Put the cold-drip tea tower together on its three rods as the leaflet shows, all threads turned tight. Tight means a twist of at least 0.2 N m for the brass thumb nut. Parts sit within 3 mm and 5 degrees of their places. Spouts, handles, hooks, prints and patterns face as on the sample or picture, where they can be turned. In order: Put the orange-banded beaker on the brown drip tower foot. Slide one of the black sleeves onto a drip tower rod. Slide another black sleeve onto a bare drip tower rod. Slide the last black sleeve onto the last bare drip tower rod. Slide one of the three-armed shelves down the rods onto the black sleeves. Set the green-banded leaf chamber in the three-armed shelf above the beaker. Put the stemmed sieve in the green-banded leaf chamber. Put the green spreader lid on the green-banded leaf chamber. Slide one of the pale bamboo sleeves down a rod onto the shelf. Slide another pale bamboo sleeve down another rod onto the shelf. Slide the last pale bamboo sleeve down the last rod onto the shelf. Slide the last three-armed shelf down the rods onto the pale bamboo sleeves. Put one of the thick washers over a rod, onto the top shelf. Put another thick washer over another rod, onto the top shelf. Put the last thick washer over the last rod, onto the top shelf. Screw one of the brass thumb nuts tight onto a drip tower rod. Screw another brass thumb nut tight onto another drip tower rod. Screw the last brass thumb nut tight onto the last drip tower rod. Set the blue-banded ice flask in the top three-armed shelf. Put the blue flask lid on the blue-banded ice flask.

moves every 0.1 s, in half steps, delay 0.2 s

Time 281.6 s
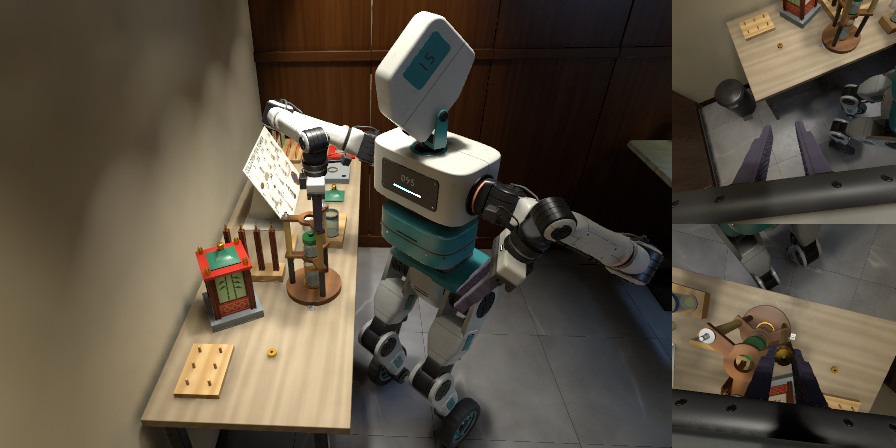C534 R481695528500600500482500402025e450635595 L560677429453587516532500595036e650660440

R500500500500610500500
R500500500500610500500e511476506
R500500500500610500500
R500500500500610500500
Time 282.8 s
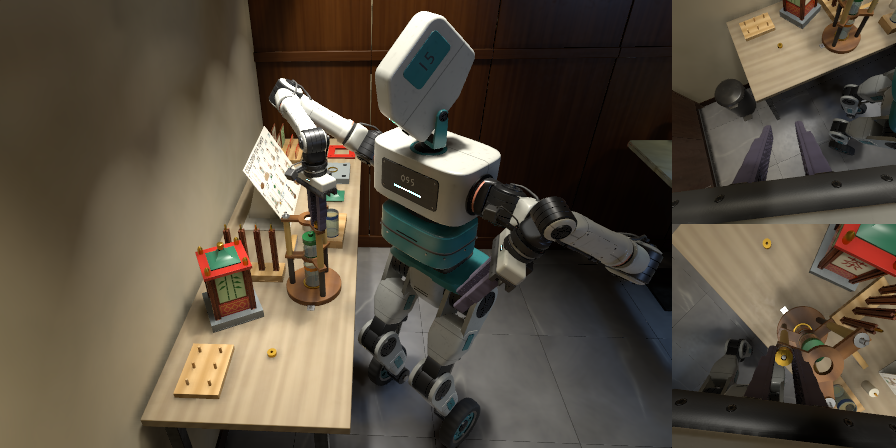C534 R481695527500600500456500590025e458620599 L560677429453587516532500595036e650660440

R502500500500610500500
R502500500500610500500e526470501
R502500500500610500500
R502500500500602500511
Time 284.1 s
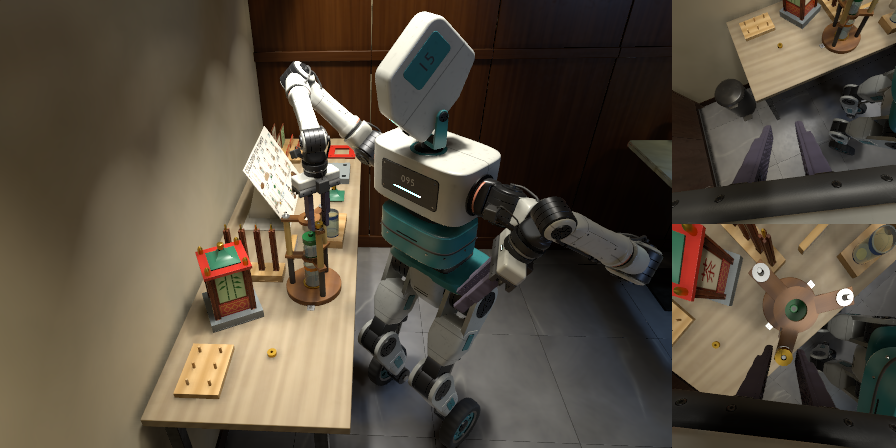C534 R481695528500600500581500559036e465611600 L560677429453587516532500595036e650661440

R500500500500390500500
R500500500500390500500
R500502500500390500500
R500500500500390500500e482524497
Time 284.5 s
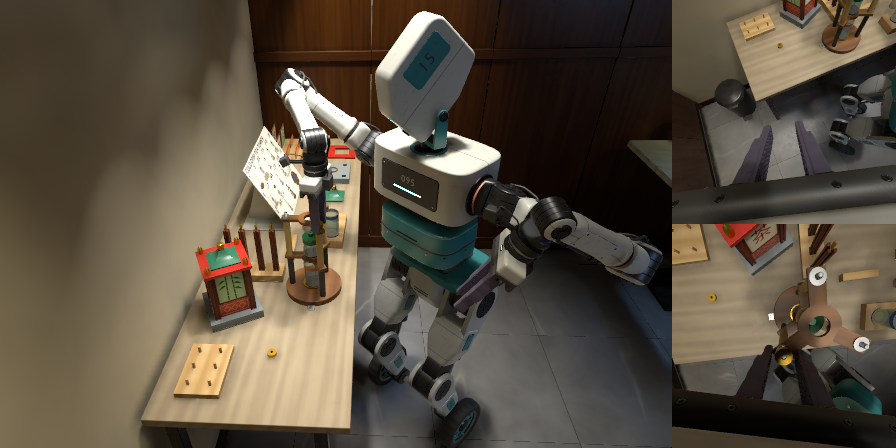C534 R481695528500600500512500599036e460617599 L560677429453587516532500595036e650660440

R500500500500390500500
R500500500500390500500
R500502500500390500500e487524496
R500500500500390500500
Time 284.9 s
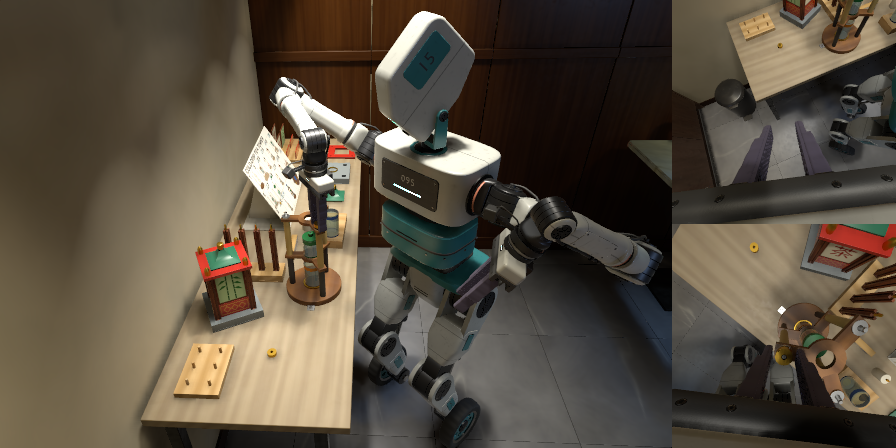C534 R481695528500600500434500575036e456623598 L560677429453587516532500595036e650660440

R500500500500390500500
R500500500500390500500e489520496
R500500500500390500500
R500500500500390500500
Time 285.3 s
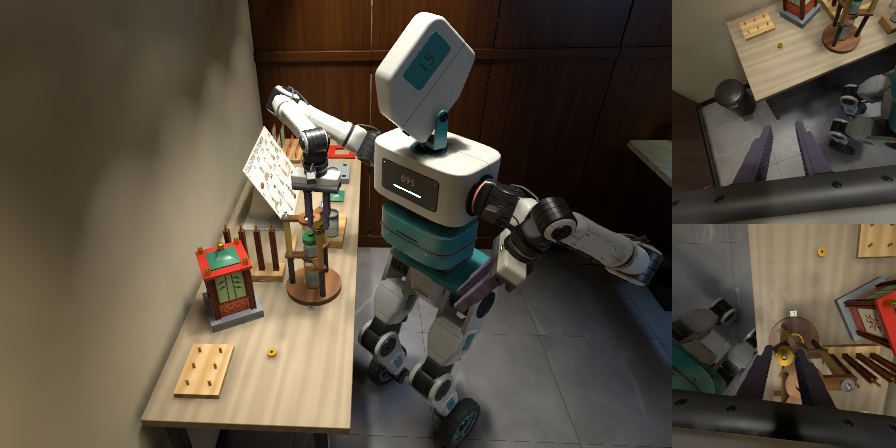C534 R481695528500600500400500502036e453628597 L560677429453587516532500595036e650661440

R500502500500390498500e491520494
R500502500500390498500
R498500500500390500500
R500500500500388502500e491520492
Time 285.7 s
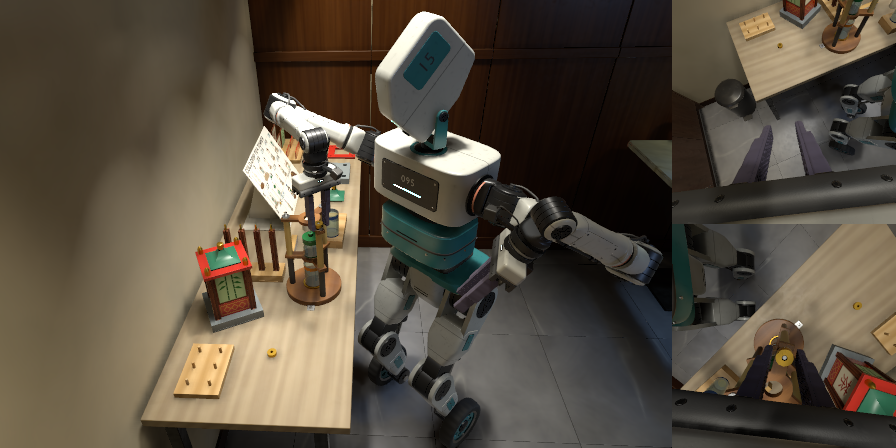C534 R481695527500600500431500427036e451633596 L560677429453587516532500595036e650661440

R500500500500388500500
R500500500500390500500e495514493
R500500500500390500500
R500500500500390500500
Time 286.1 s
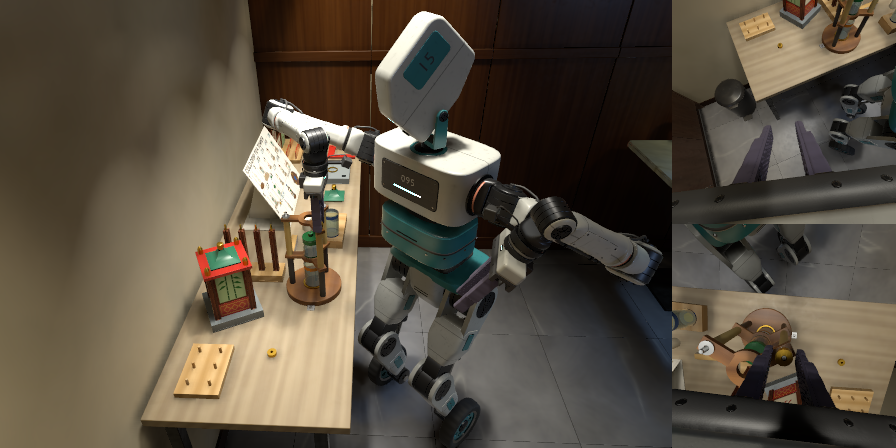C534 R481695528500600500508500400036e449637595 L560677429453587516532500595036e650660440

R500500500500390500500e496518489
R500500498500390500500
R500500500500398502500
R500500500500436502500
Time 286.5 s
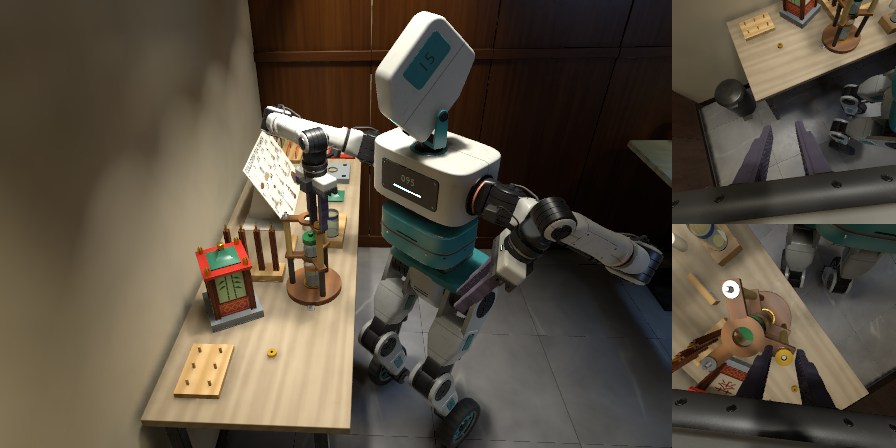C534 R481695527500600500579500439036e448642594 L560677429453587516532500595036e650661440

hold
R500500500502496500500
R500500500502500500483
hold
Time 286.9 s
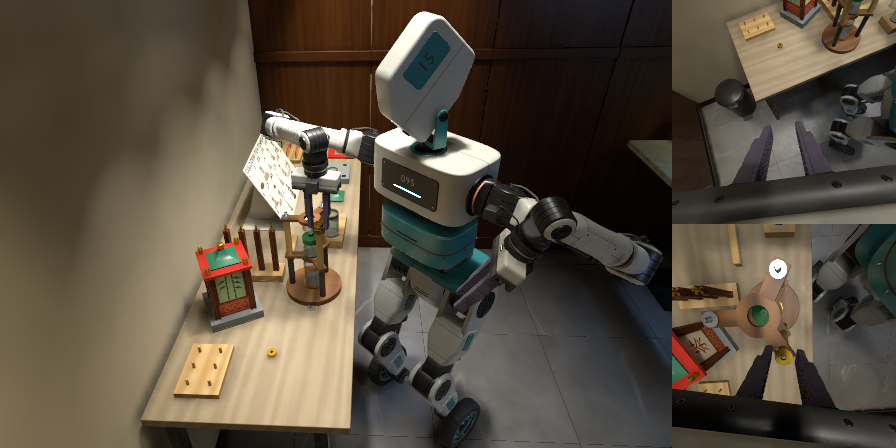C534 R481695527500600499596500474036e447643593 L560677429453587516532500595036e650661440

hold
hold
hold
hold
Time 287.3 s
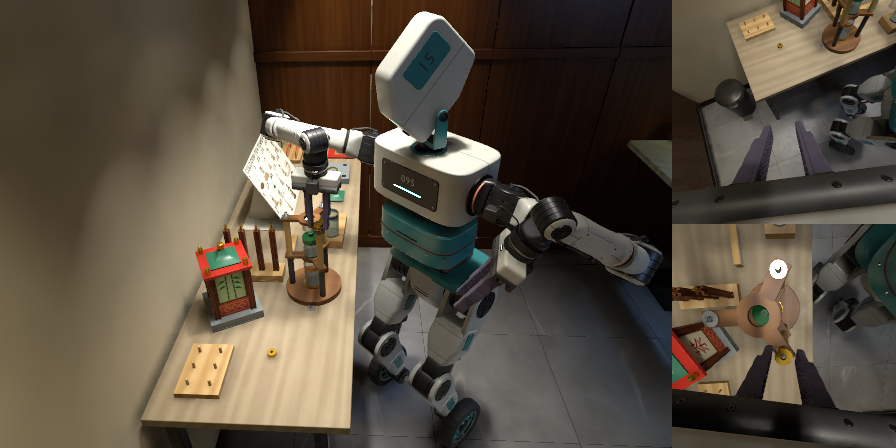C534 R481695527499600500596501474030e447643592 L560677429453587516532500595036e650661440

hold
R500500500498500500492
hold
hold
R502500500500546498500e503488505
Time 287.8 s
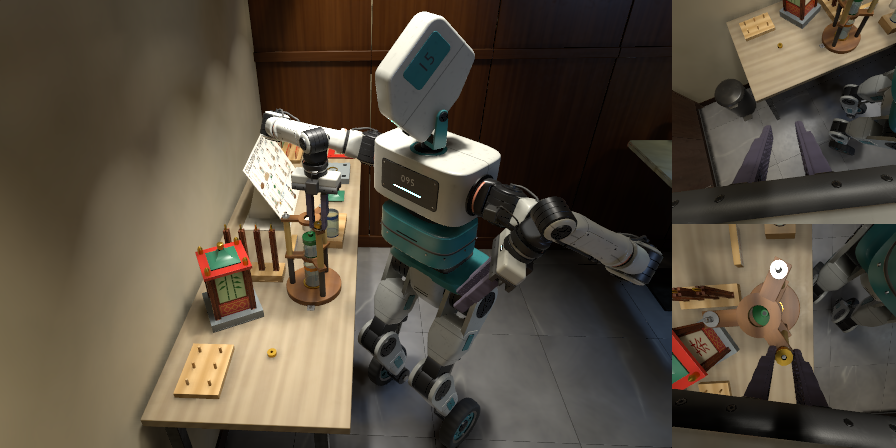C534 R481695527499600500596501474025e447643593 L560677429453587516532500595036e650661440

R502500500500592498500
R502500500500610498500e507478507
R502500500500610500500
R502500500500610500500
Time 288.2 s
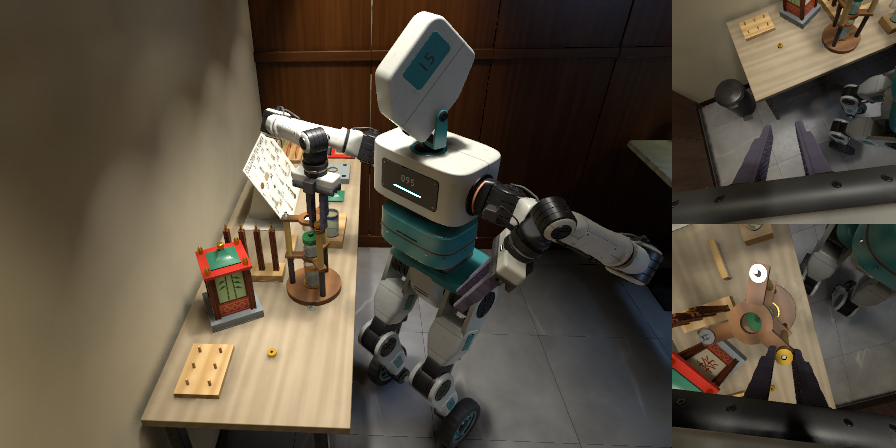C534 R480695527499600500576501435025e448640594 L560677429453587516532500595036e650660440

R502500500500610500500e507480507
R502500500500610500500
R502500500498610500500
R502500500498610500500e509480508
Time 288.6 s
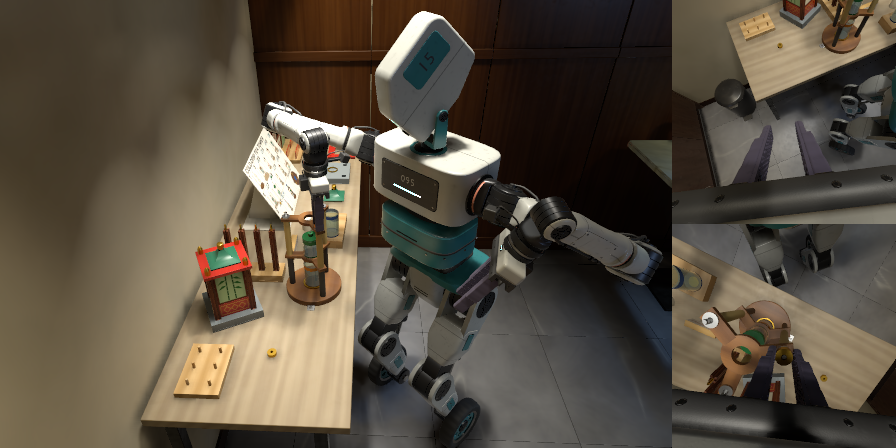C534 R480695528499600501503501400025e450636595 L560677429453587516532500595036e650660440

R502500500500612500500
R502500500500612500500
R502500498500610500500e511478506
R502500498500610500500
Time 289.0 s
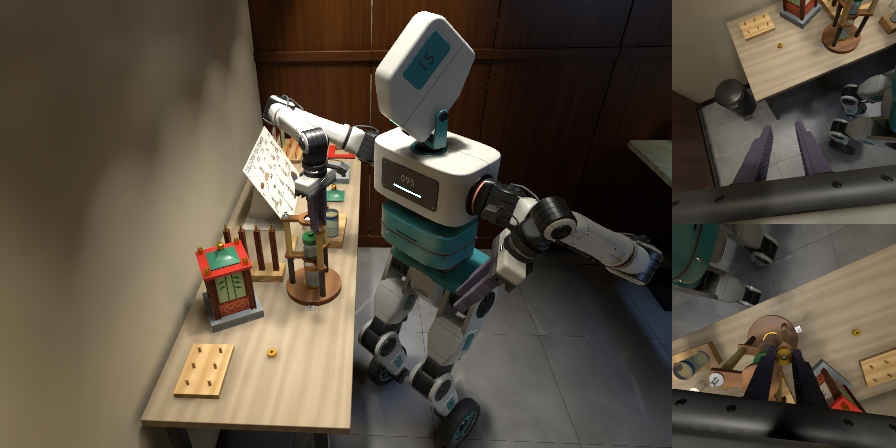C534 R481695528500600501427500431025e451632596 L560677429453587516532500595036e650660440

R502500498500610500500
R502500498500610500500e513474506
R500500498500610500500
R500500498500610500500
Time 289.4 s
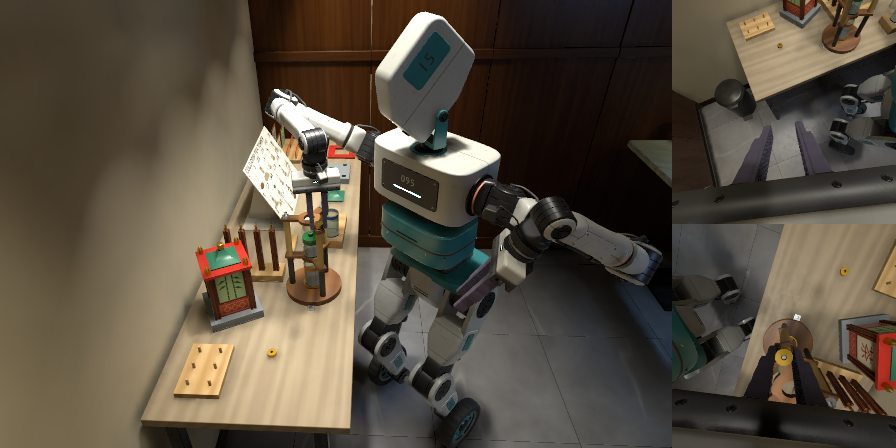C534 R481695528500600501400500507025e454627598 L560677429453587516532500595036e650661440

R500500498500610500500
R500500498500610502500e517472505
R500500498500610502500
R500500500500610500500
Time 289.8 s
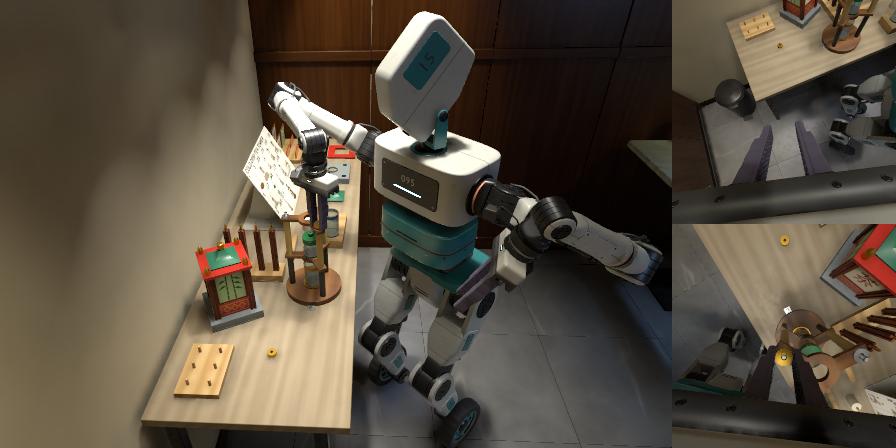C534 R481695528501600500438500579025e457622599 L560677429453587516532500595036e650661440

R500500500500610500500e522470502
R500500500500610500500
R500500500500612500500
R500500500500612500500
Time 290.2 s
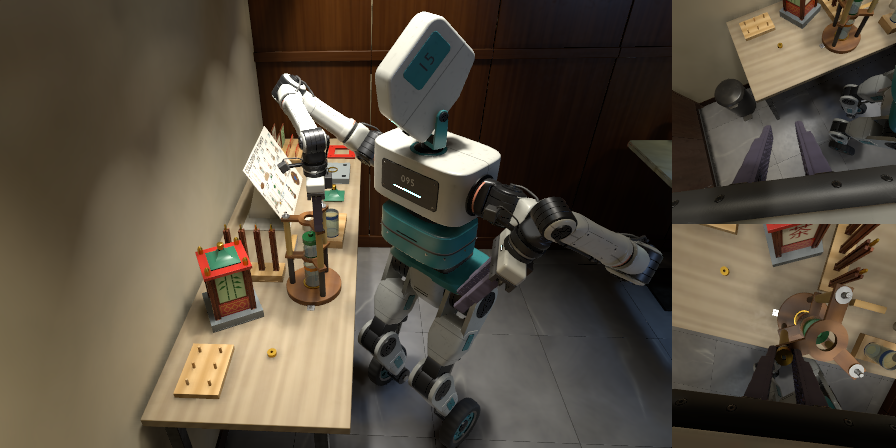C534 R481695527500600500517500599025e461616599 L560677429453587516532500595036e650661440

R500500500500602500510e529466497
R500500500500564500500
hold
hold
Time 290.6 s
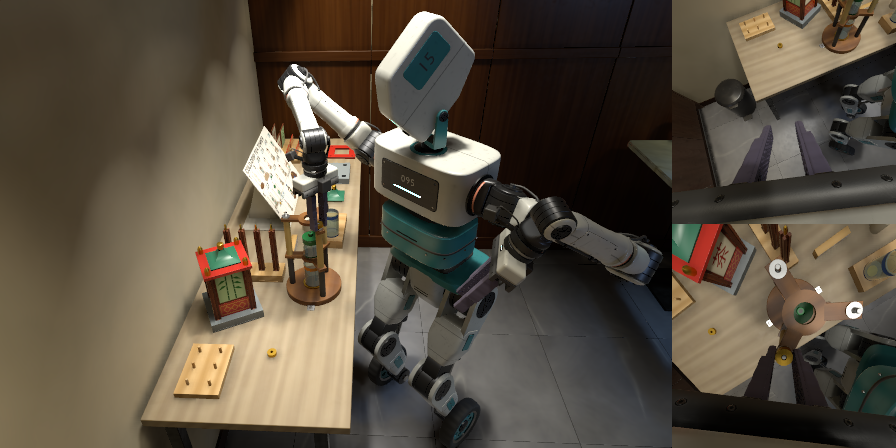C534 R481695527500600499581500559025e466610600 L560677429453587516532500595036e650660440

R500500500
hold
hold
hold
R500500500500454500500
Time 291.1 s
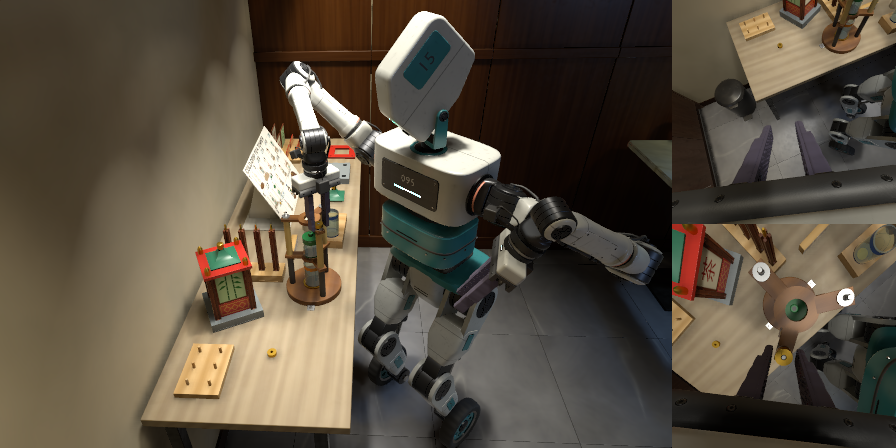C534 R481695527500600499583500556035e466610600 L560677429453587516532500595036e650660440

R500500500500408500500
R500502500500392500500
R500500500500390500500
R500500500500390500500e480526497
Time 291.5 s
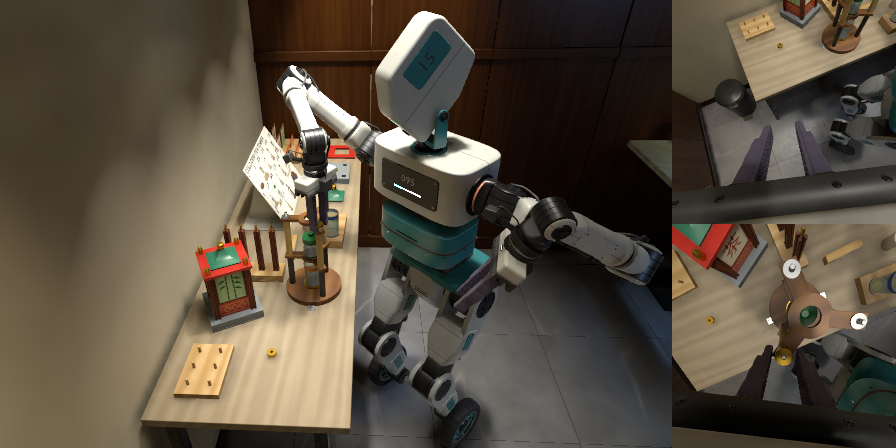C534 R481695527500600499542500591035e462615599 L560677429453587516532500595036e650660440

R500500500500390500500
R500500500500390500500
R500500500500390500500
R500500500500390500500e487522496
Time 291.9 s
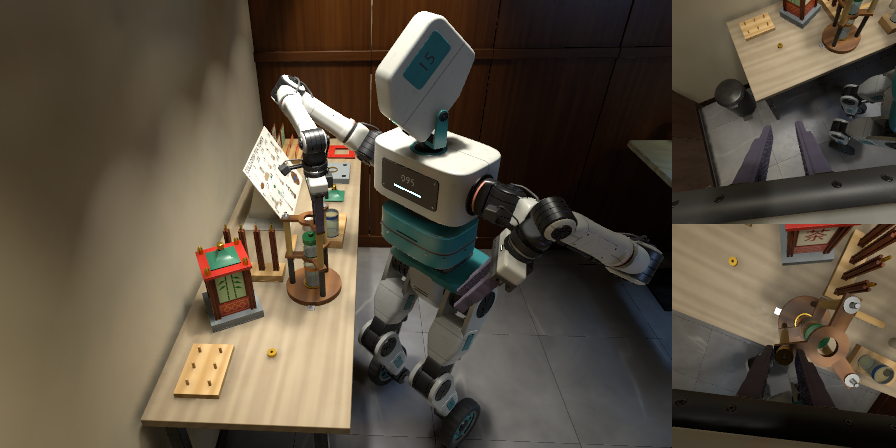C534 R481695527501600500461500592035e457621599 L560677429453587516532500595036e650660440

R500500500500390500500
R500500500500390500500
R500502500500390500500e487522496
R500502500500390500500
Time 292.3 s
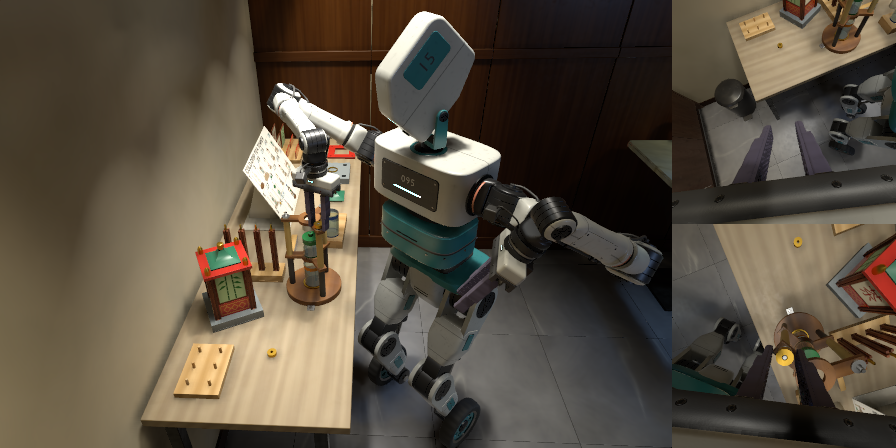C534 R481695527500600501406500533035e454626597 L560677429453587516532500595036e650661440

R500500500500390500500
R500500500500390500500e490520498
R500500500500390500500
R500500500500388500500e492518497
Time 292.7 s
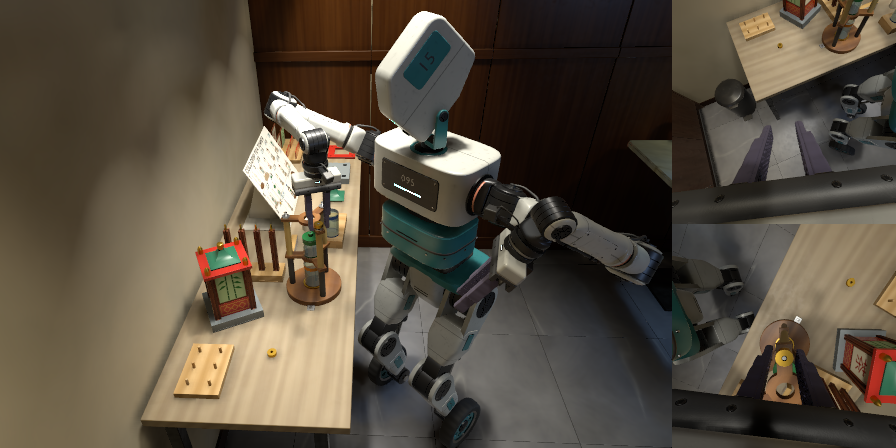C534 R481695527500600500412500452035e452631596 L560677429453587516532500595036e650661440

R500500500500388500500
R500500500500390500500
R500500500502390500500e491518494
R500500500502390500500
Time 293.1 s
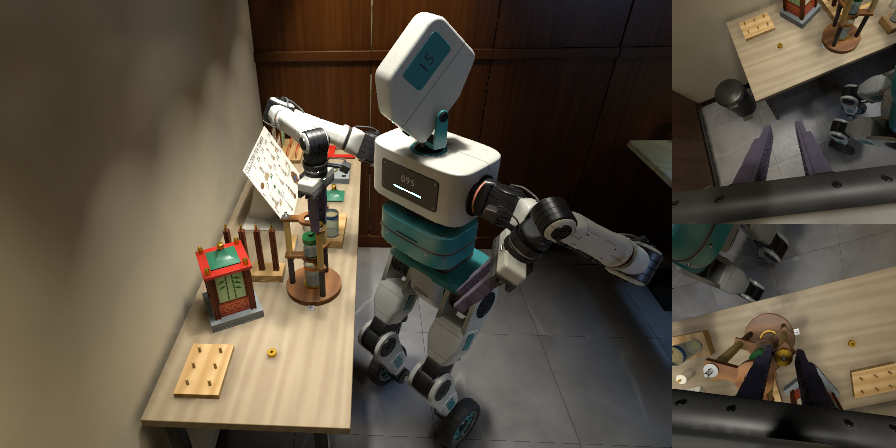C534 R481695527499600500477500403035e450636595 L560677429453587516532500595036e650661440

R500500500500390500500
R500500500500390498500e494516497
R500500500500390500500
R500500500500390500500
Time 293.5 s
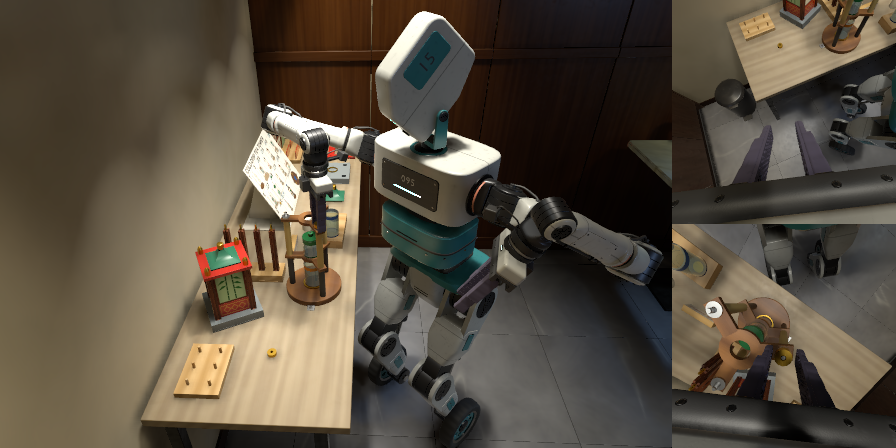C534 R481695528500600500556500417035e448640594 L560677429453587516532500595036e650660440

R500502500500398500500
R500500500500436500500e499506496
R500500500
R500500500500496502500
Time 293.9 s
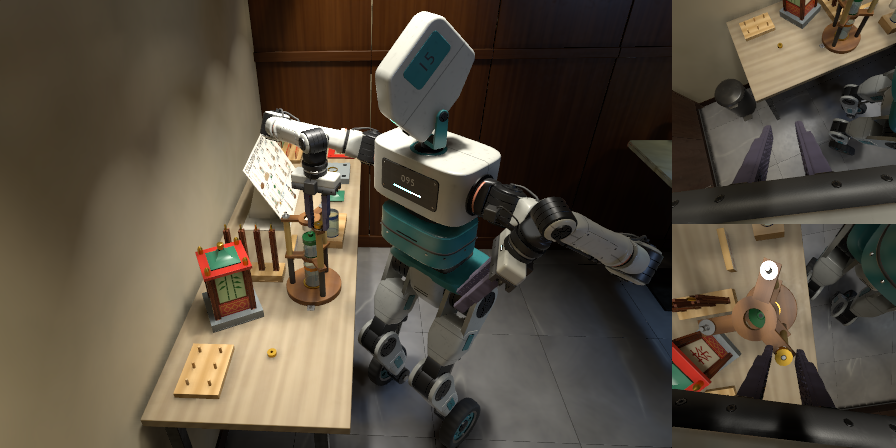C534 R481695527500600500596500472035e447643593 L560677429453587516532500595036e650660440

R500500500500500500483
hold
hold
hold
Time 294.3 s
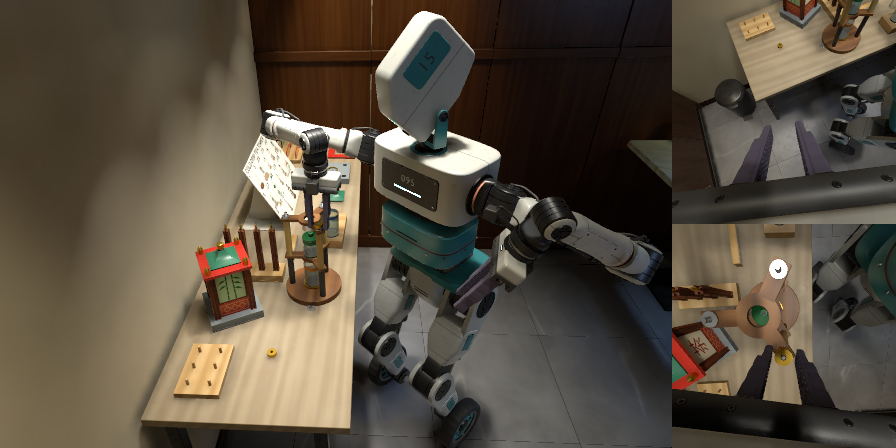C534 R481695527500600500596500474035e447643593 L560677429453587516532500595036e650660440

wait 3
R500500500500500500492
hold
hold
R500500500500542500500
R500500500500584500500
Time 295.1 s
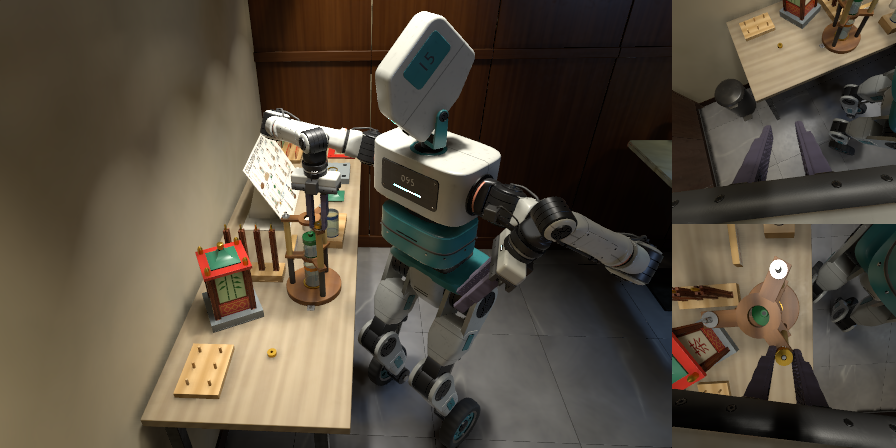C534 R481695527500600500596500473026e447643593 L560677429453587516532500595036e650660440

R500500500500600500500e507478505
R500500500500602500500
R500500500500602500500
R500500500500600500500
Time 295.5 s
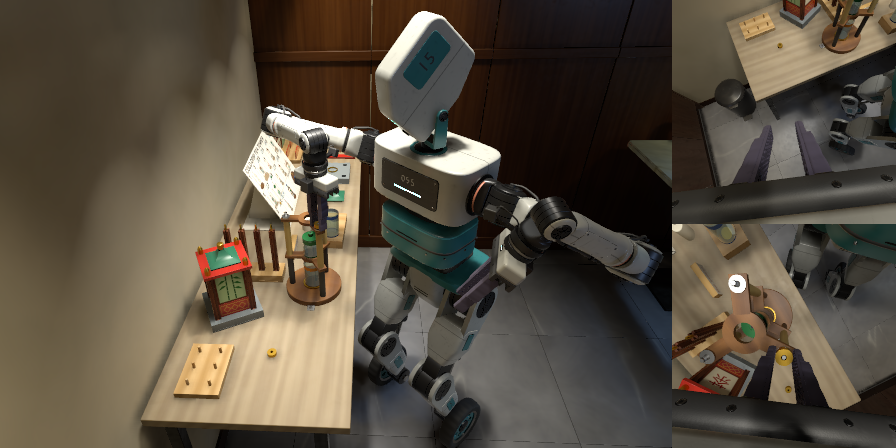C534 R481695527500600500557500418026e448639594 L560677429453587516532500595036e650660440

R500500500500600500500e508480503
R500500500500600500500
R500500500500602500500
R500500500500602500500e510480504
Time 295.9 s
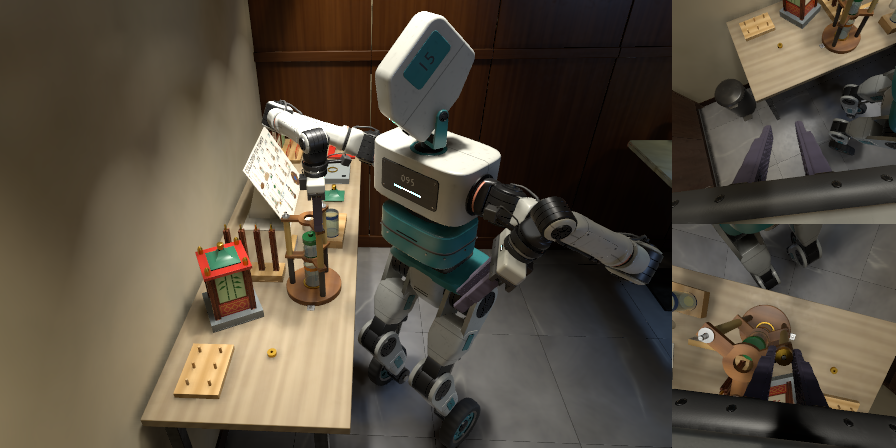C534 R481695528500600500485500401026e449636595 L560677429453587516532500595036e650660440

R502500500500600500500
R502500500500600500500
R502500500500602500500e510478504
R500500500500602500500
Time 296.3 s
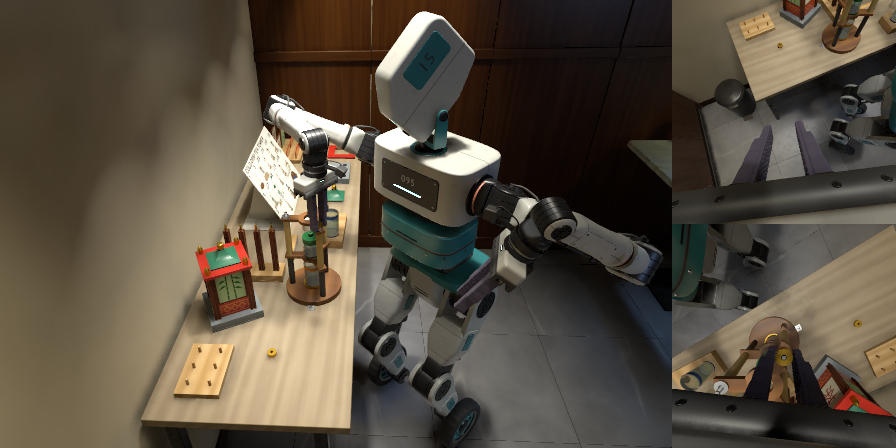C534 R481695528500600500421500439026e451632596 L560677429453587516532500595036e650661440

R500500500500600500500
R500500500500594500500e511480504
R500500500500558500500
R500500500500520500500
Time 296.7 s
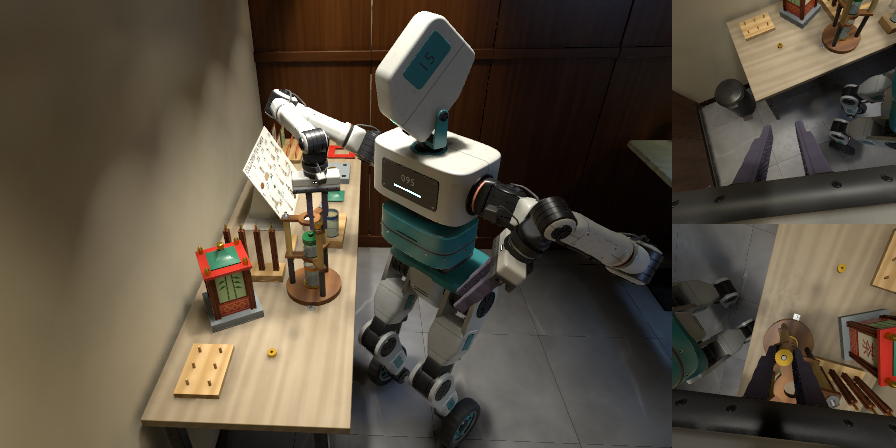C534 R481695528500600500400500509026e453628597 L560677429453587516532500595036e650660440

hold
hold
R500500500500540500500
R500500500500582500500
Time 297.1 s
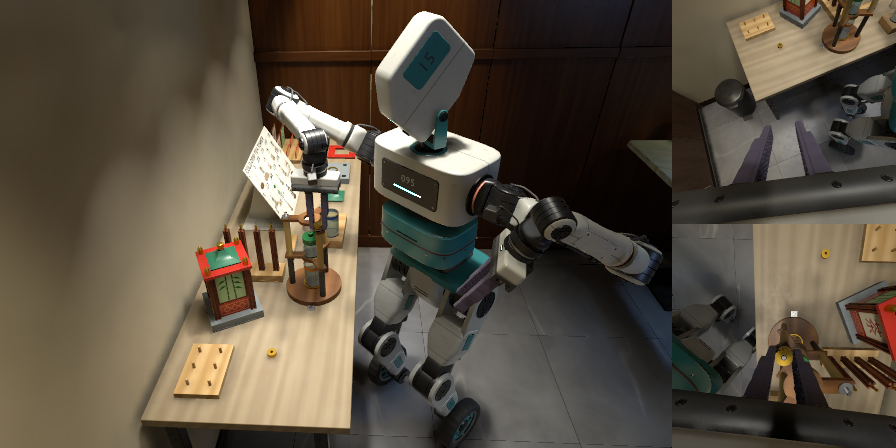C534 R481695528500600500402500518026e454627597 L560677429453587516532500595036e650660440

R500500500500596500500e513478504
R500500500500596500500
R500500500500596500500
R500500500500594500500e516476503
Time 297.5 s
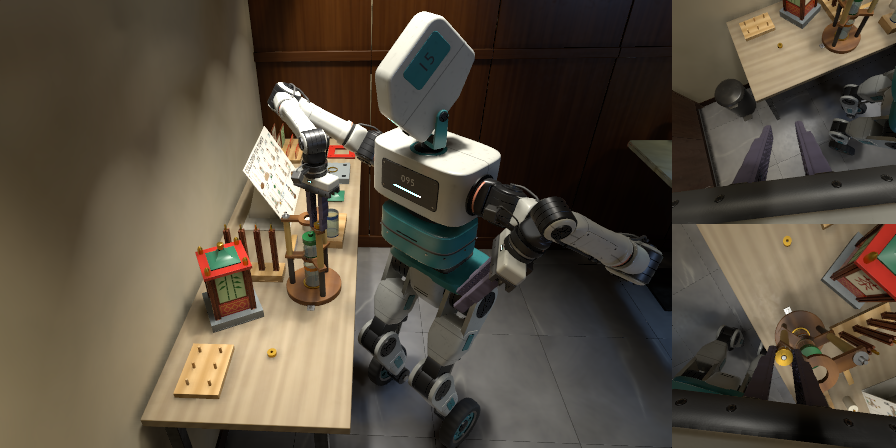C534 R481695528500600500434500575026e456623598 L560677429453587516532500595036e650661440

R500500500500580500500
R500500500500566500500
R500500500500560500500
R500500500500560500500
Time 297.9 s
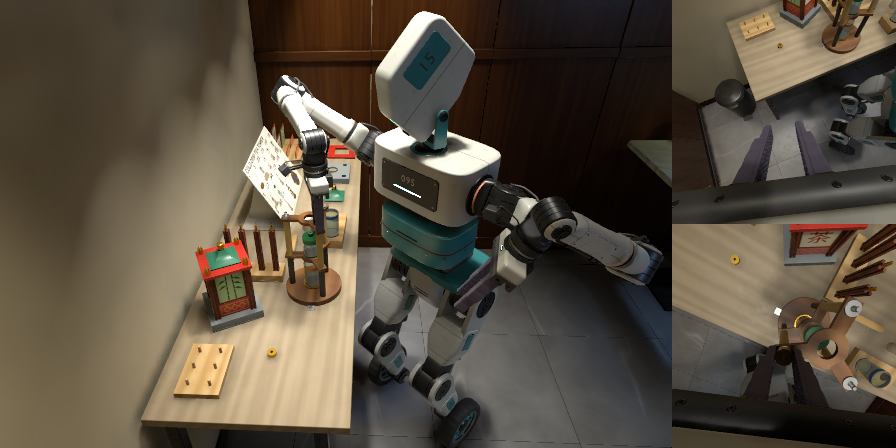C534 R481695528501600500488500599026e459619599 L560677429453587516532500595036e650661440

R500500500500558500500
R500500500500556500504e514480498
R500500500500560500500
R500500500500558500500
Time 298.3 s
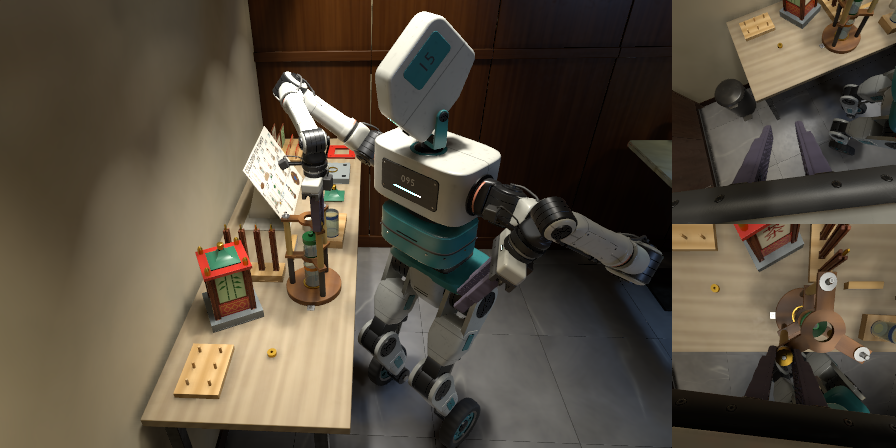C534 R481695527500600500530500595025e461616599 L560677429453587516532500595036e650660440

R500500500500536500500
R500500500500514500490
hold
hold
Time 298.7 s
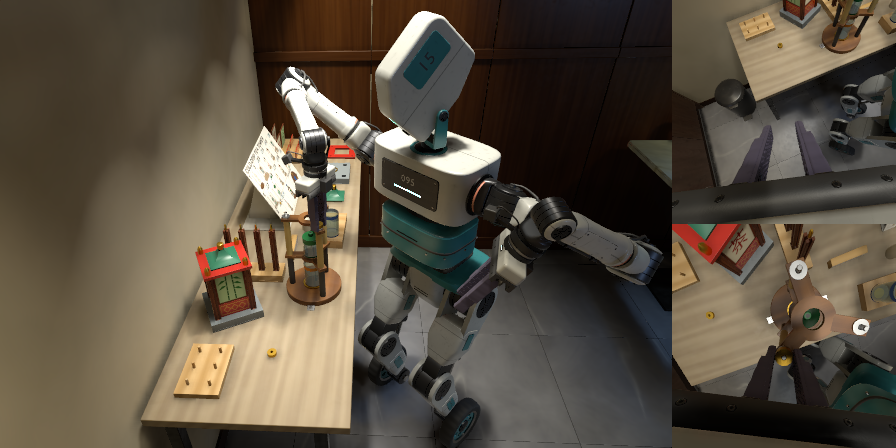C534 R481695527500600499554500584026e463614599 L560677429453587516532500595036e650660440

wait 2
R500500500500522500500
R500500500500540500500
R500500500500530500500
R500500500500512500500
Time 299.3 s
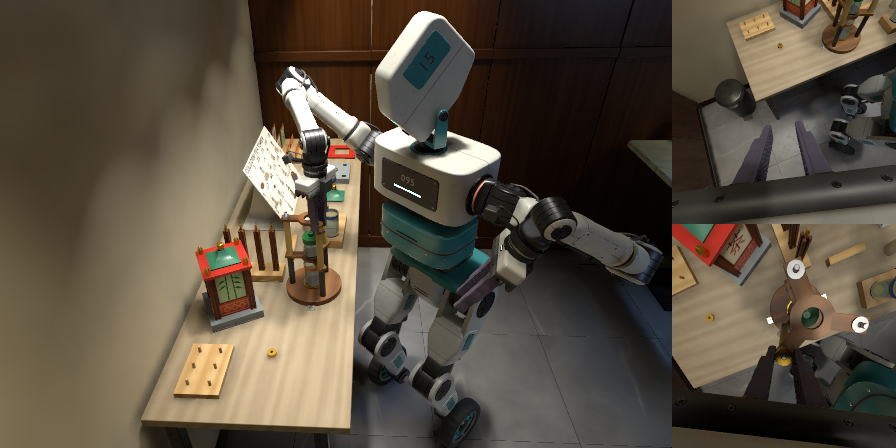C534 R481695527500600499563500578026e464613599 L560677429453587516532500595036e650660440

hold
hold
R500500500500500500511
hold
